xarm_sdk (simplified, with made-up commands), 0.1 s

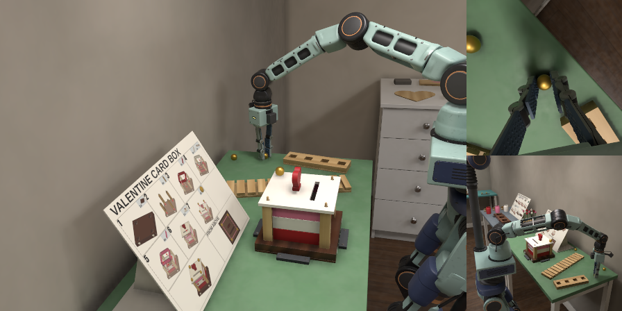R 655 -145 845, 0 0 -100, -39 -92 0, 23. Base. Camera 125 1183 1464, 41 -82 -40, -90 -42 -6
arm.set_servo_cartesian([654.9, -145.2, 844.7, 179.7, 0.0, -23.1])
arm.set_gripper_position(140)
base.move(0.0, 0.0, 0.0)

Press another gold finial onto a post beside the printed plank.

arm.set_servo_cartesian([654.8, -145.1, 844.7, 179.7, 0.0, -23.1])
arm.set_gripper_position(1)
base.move(-0.2, 0.1, 0.0)
